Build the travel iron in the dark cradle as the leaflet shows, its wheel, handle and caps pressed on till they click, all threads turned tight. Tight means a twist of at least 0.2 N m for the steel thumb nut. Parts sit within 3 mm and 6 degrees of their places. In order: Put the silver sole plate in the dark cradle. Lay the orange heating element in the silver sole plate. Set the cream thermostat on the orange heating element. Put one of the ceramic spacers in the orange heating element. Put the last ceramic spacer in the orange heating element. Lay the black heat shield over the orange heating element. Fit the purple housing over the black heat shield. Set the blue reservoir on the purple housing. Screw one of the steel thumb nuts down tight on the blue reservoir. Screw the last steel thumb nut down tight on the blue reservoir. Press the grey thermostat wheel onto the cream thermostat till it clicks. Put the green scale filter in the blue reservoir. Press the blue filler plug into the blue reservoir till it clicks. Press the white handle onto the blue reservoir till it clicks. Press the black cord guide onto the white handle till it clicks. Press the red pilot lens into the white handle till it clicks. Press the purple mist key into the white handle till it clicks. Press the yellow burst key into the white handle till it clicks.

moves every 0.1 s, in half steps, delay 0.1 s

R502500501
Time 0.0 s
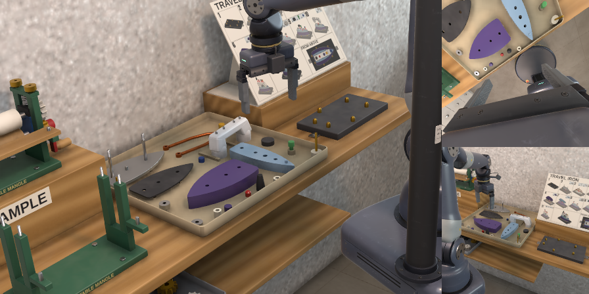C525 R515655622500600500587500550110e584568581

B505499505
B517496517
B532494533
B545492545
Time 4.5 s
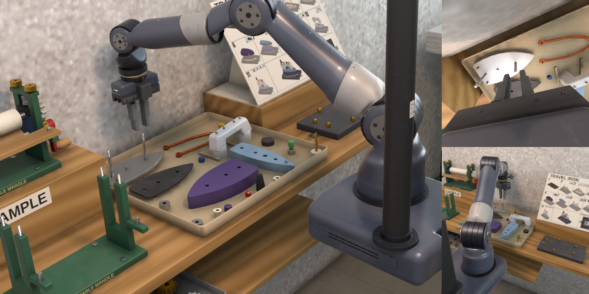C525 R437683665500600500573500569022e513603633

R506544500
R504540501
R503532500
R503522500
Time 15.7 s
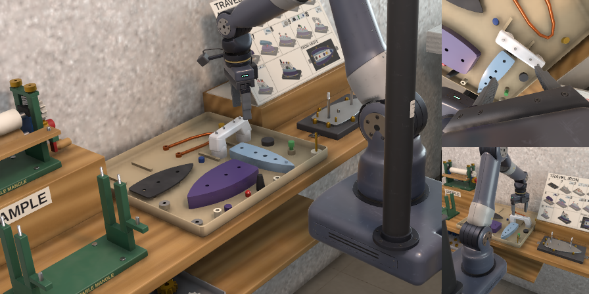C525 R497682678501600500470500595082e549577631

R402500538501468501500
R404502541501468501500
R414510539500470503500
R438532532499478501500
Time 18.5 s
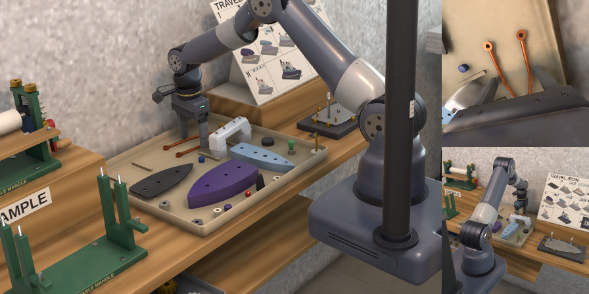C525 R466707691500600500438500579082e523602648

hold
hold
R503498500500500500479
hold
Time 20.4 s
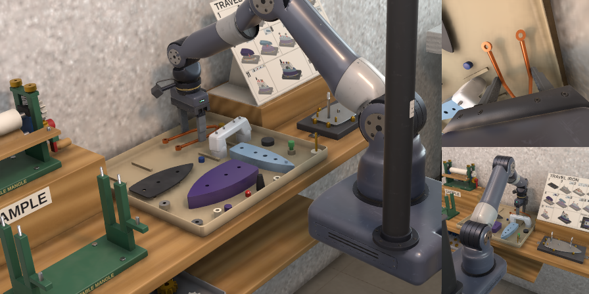C525 R466701691501600500438500579068e524600647

R503422500
R503424500
R508426497
R525434486
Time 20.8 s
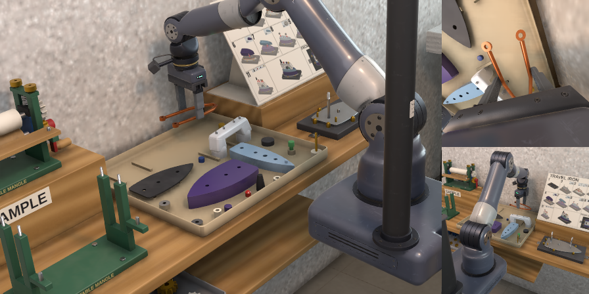C525 R466685691501600500438501579068e528594644

R549450470500498500500
R572476455
R590494448500496500500
R600502449500496500500
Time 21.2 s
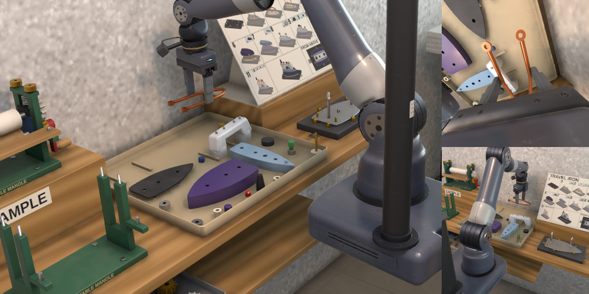C525 R475674685500600500437500578068e537584637

R605504452500496500500
R606504460500496500500
R608502469499496499500
R610502482499496499500
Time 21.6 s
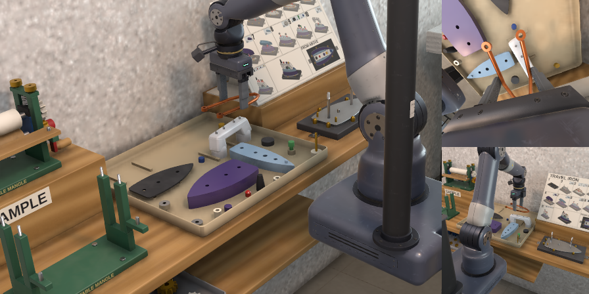C525 R497675676500600501435499576068e553574627

R613504493499496499500
R610504507500496500500
R611504521500496500500
R604504537500496497500
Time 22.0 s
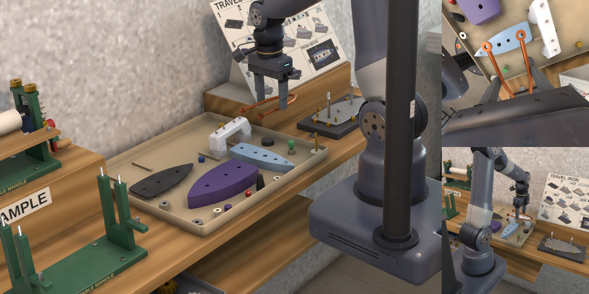C525 R521676674499600500433500574068e566570620

R598504551500496497500
R590502562501496499500
R583502570501496499500
R575504578501496499500
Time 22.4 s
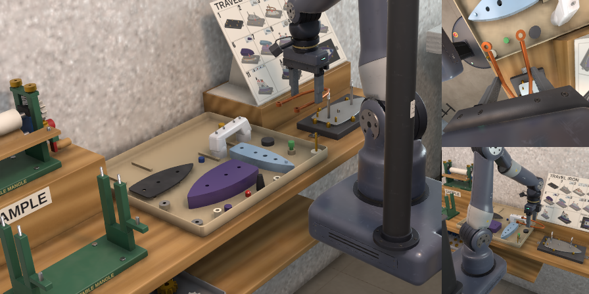C525 R543677684499600500431500572068e571569622

R571504588500496500500
R565502594500496500500
R561500595501496499500
R549498587501496499500
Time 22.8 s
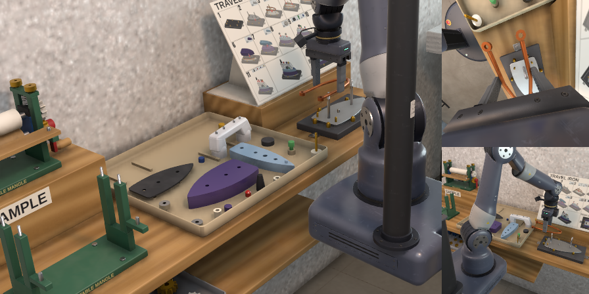C525 R558678702499600500428500570068e573572634

R541500579
R526516551501498499500
R513534524
R503556506
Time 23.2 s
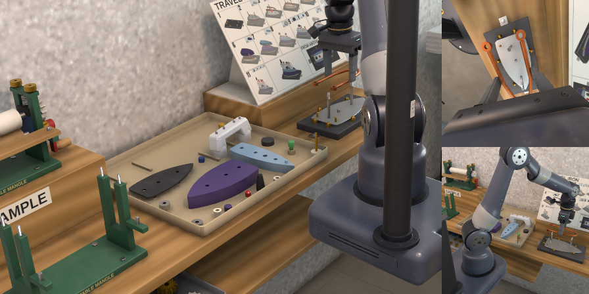C525 R567679718500600500427500568068e575578646

R500568500500500500500
R500560500
R500542500
R499522499
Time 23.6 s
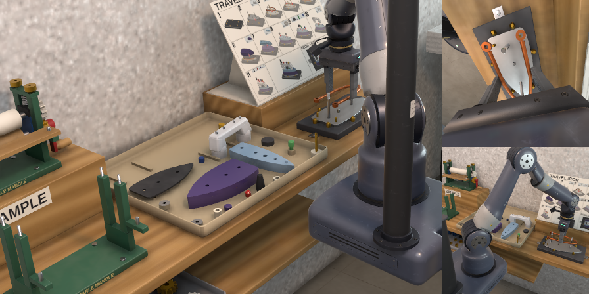C525 R567692719500600500427500568068e574582653

hold
hold
hold
R501498499
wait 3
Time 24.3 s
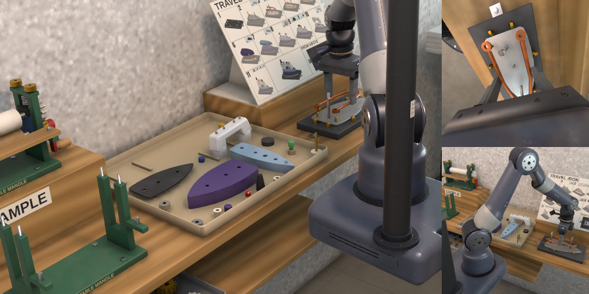C525 R567695719500600500427500568068e574583654

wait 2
R501506499
R501514499500498500500
R500518500
R500516500
R500516497
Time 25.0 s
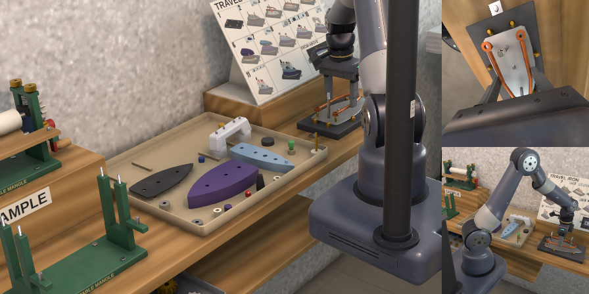C525 R567698719500600500426500567068e574584656

R500516497
R500516497
R499514499
hold
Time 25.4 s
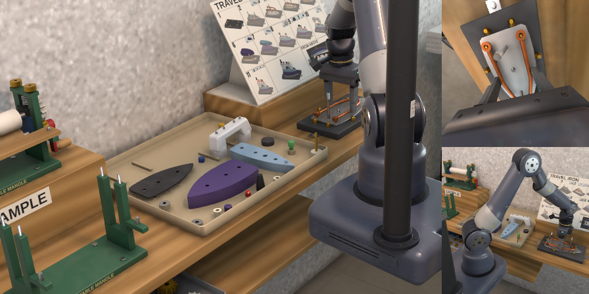C525 R567702719500600500426500567068e574585658

hold
R500502497500500500510
R500502497500500500506
hold
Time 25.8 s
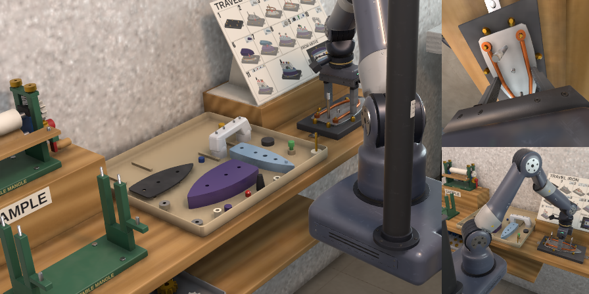C525 R567703719501600500426500567073e574585658

hold
R500496500
R500484500
R503470497500500500460
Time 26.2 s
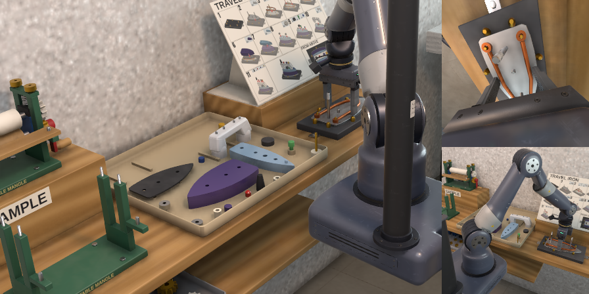C525 R567703719500600500426500567074e574586658

R505460486500506500460
R508460474500510500460
R511472469500510500465
R511486466500512500500
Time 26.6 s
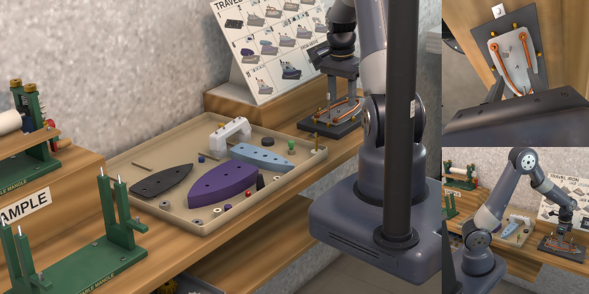C525 R568695716500600500428500570047e574582653

R512494456500516500500
R513492443500520500500
R512490436500524500500
R506490433500524500500
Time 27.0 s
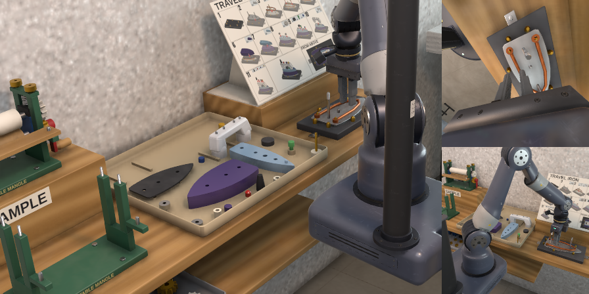C525 R571693707500600500437500578021e576577645

R502490432500524500500
R495490431500526500500
R481490420500530500500
R468488413500534500500
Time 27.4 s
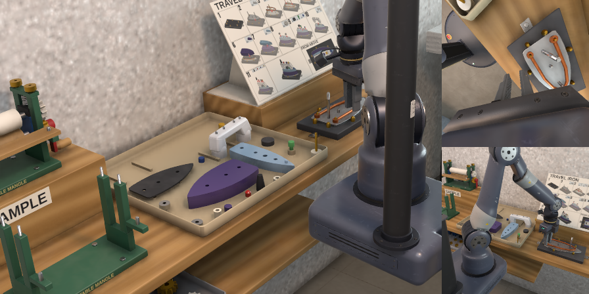C525 R571691692500600500453500588021e577572633

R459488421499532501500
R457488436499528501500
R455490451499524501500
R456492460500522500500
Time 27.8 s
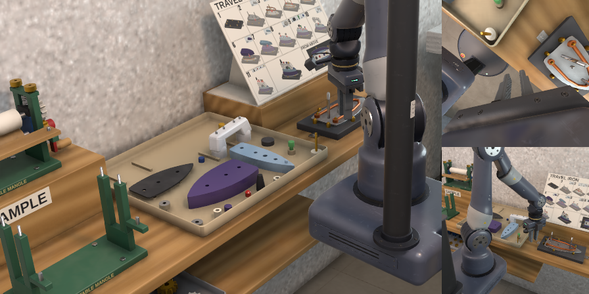C525 R563689676500600501475500597021e576568619

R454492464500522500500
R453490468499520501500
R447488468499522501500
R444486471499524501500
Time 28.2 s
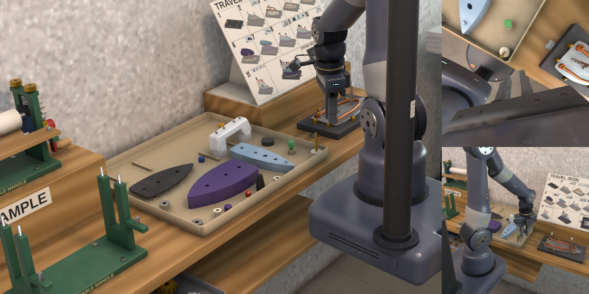C525 R553687667500600500491500600021e575568613

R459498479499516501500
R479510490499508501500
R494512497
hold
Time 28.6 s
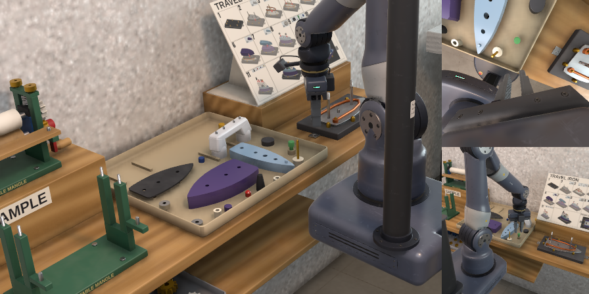C525 R544686663500600500503500600021e574568612

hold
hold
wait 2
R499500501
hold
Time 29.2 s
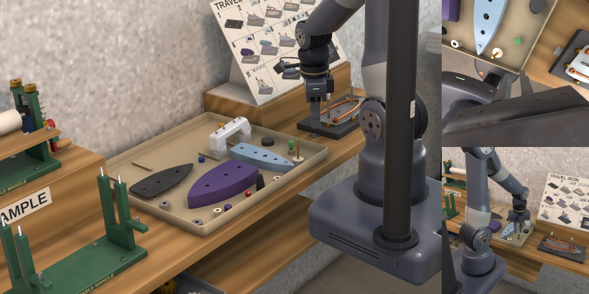C525 R544687663500600500504500600021e574568612

hold
R500500500
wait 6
R490502493500502500518
R477502483501506499500
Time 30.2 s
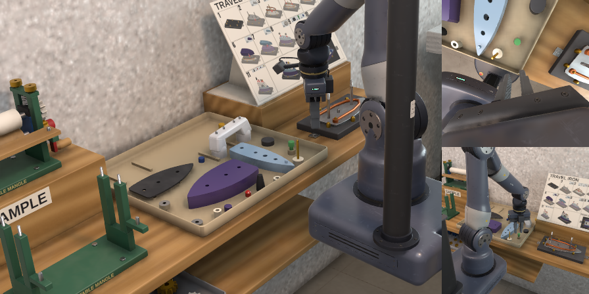C525 R543687663500600500504500600021e574568613

R463502469501508499500
R453504462500510500500
R459504468499510501500
R471502478499506501500
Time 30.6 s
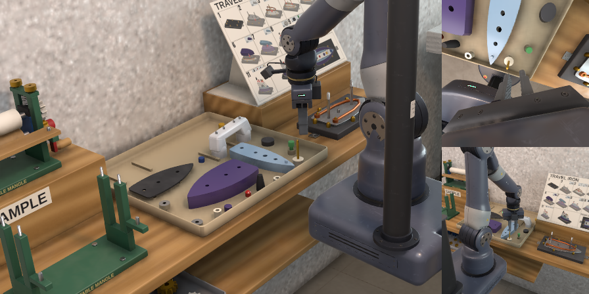C525 R535688656501600500510500599024e572568612

R487500490
R496500496
R500500500500502500500
hold
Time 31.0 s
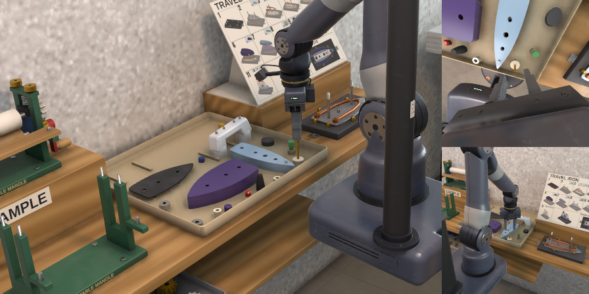C525 R532688654500600500512500599039e571568612

hold
R501514499
R501532499
R500552500
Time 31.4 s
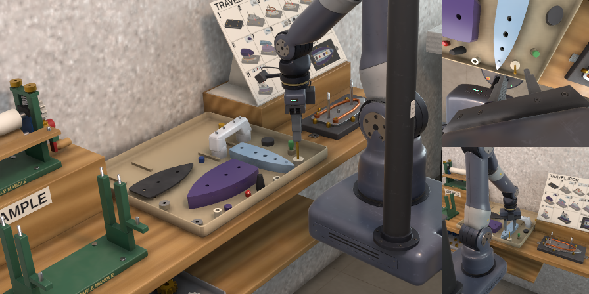C525 R532690654500600500513500599039e571568613

R500564500
R500554500
R500538500
R503530500
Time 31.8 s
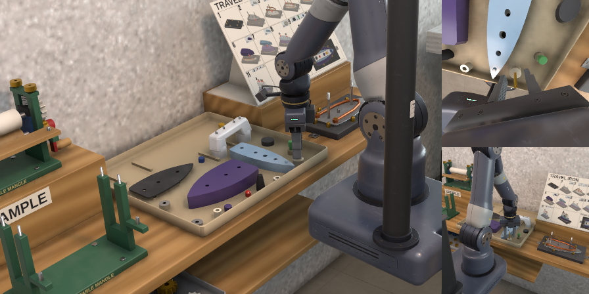C525 R532702654501600500513500599039e562571622

R503522500
R501512499
R500504500
hold
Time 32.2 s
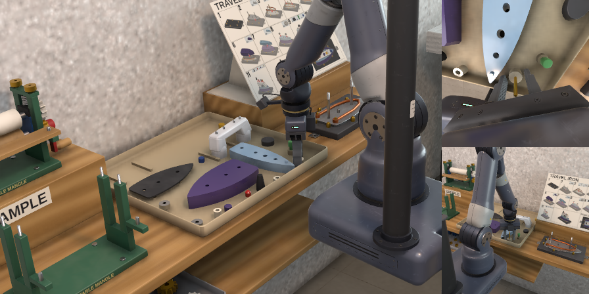C525 R532706653501600500513500599039e558572626

hold
R500498500500500500478
hold
hold
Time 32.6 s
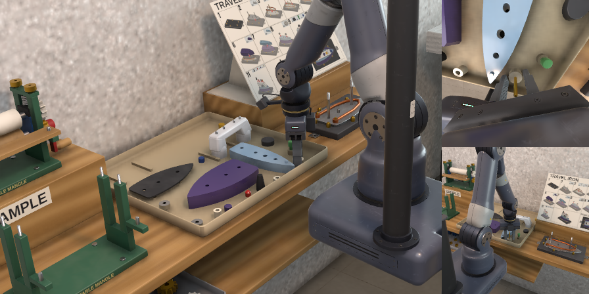C525 R532706654501600500513500599030e558572626

hold
hold
hold
R503484500
R503466500
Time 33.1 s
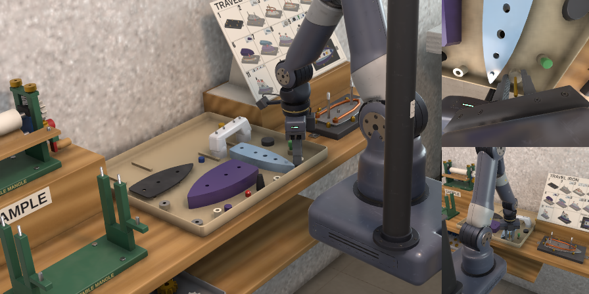C525 R532706654501600500513500599027e558572626

R506446503
R511440506
R521454510
R530478515
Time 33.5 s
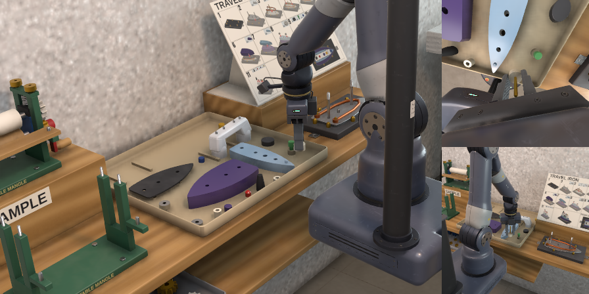C525 R534695654500600500513500599027e566569618

R543492522500502500500
R551498528
R556500532500502500500
R553500535
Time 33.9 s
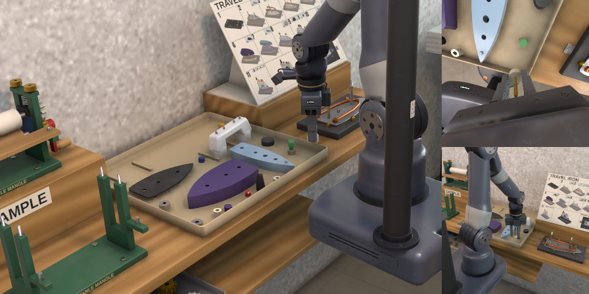C525 R543693660500600500514500599027e571568616

R550500537500502500500
R547500540501502499500
R550500552501502499500
R553498566500502500500
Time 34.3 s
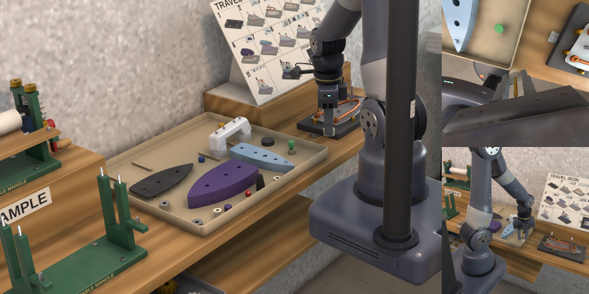C525 R554693668500600500515500599027e573568619

R552500581500504500500
R547500590501504499500
R534500583
R519500569501502499500
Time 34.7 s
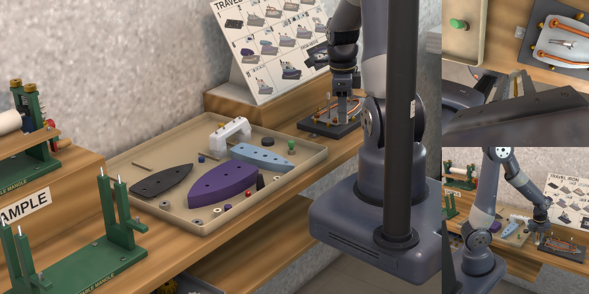C525 R564693686500600500518500598027e574571629

R511498566
R505498566500502500500
R501498565500502500500
R498498562500502500500
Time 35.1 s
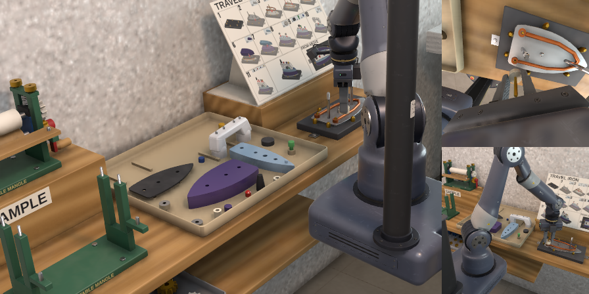C525 R566693701500600500519500598027e575575640

R495496568
R492498571500504500500
R492510551
R495520523
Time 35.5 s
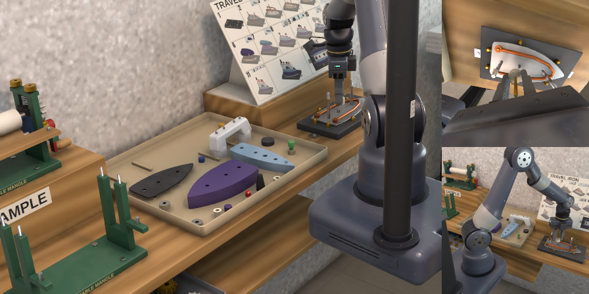C525 R565693715500600499521501598027e574580650

R497514506503500500500
R500504500
hold
hold
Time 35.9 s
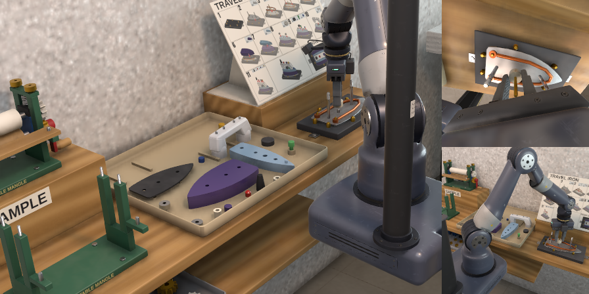C525 R564696717500600500521500598027e573582653

hold
hold
hold
R500498497
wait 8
R501506499
R503514500
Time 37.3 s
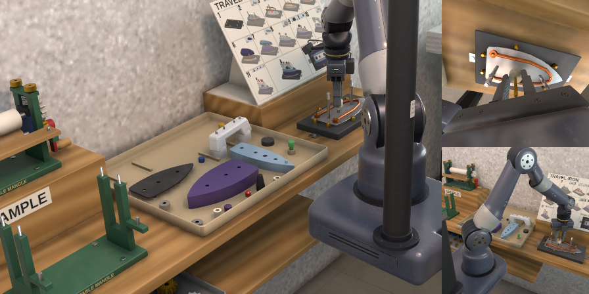C525 R564696717500600500521500598027e573582653

R503518500
R500518500
R499518499
R500514497
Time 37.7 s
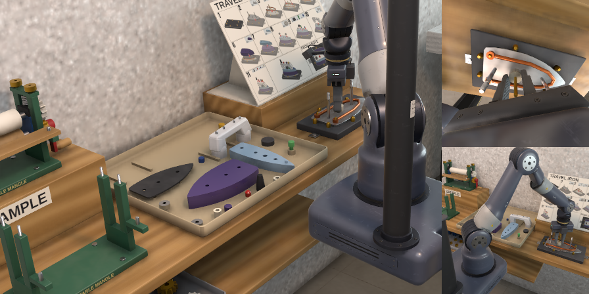C525 R565700717500600500521500598027e573583655

R501506499
hold
hold
R501504499500500500510
hold
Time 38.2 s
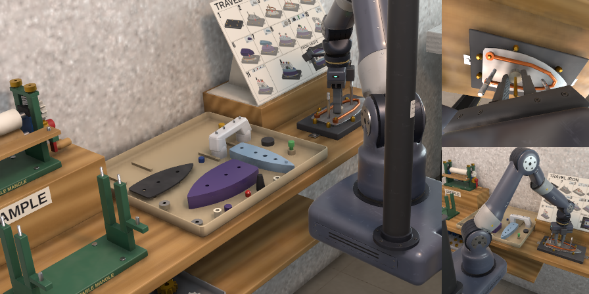C525 R564701717500600500521500598027e573584656

hold
R500498500
R500488500
R500474500
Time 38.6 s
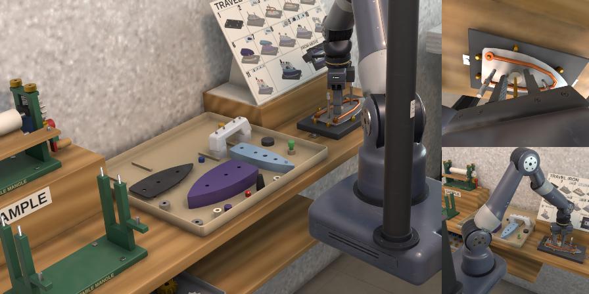C525 R565701717500600500521500598037e573584656

R501452499
R501428499
R500414497
R499414496
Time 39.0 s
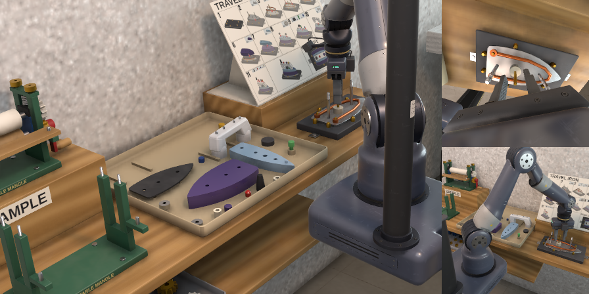C525 R565692717500600500521500598037e573580651

R488436483499500501488
R474466464499498501500
R460492438500496500500
R447506420
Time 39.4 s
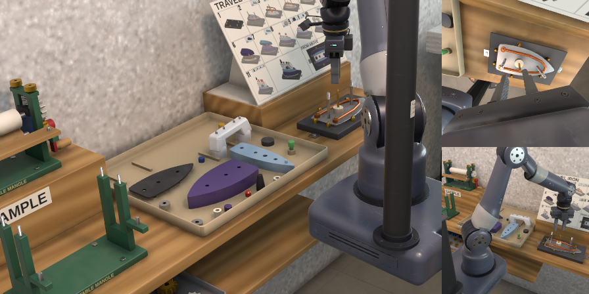C525 R562678713499600500520500598027e573576642

R438512409500496500500
R438514409
R438514409500496500500
R438514409499496501500
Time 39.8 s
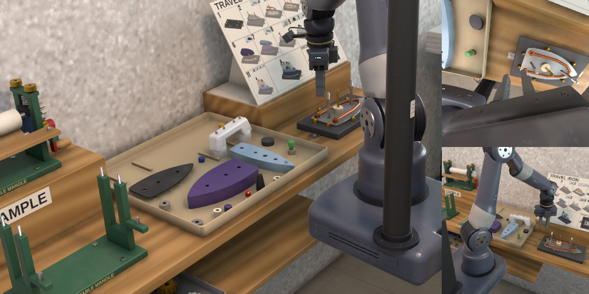C525 R549680694500600500518499598025e571571630

R438514409499496501500
R438514409499496501500
R438514409499496501500
R439514410499496501500
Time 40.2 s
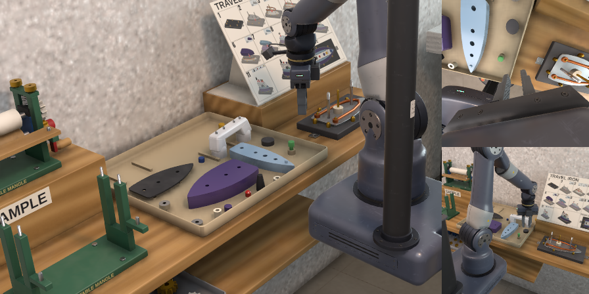C525 R536684674500600500515500599025e569569620

R436514408500496500500
R436514408500496500500
R437514410499496501500
R437514410
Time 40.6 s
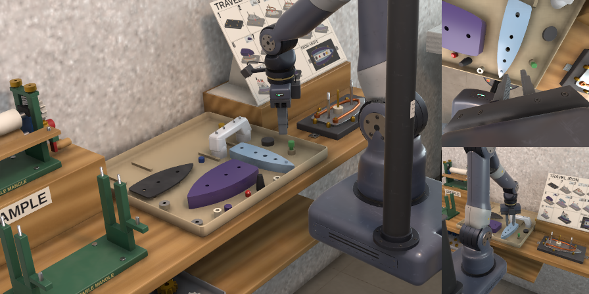C525 R522687654501600501512499599025e567568614

R437514410499496501500
R437514410499496501500
R435514409499496501500
R435514409499496501500
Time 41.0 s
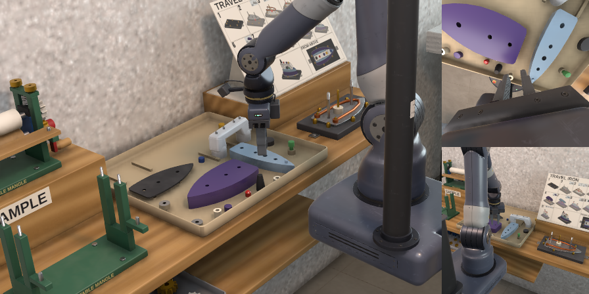C525 R509690634500600501509499600025e561569611

R435514409499496501500
R437514410497496500500
R435514409497496500500
R438514415499496501500
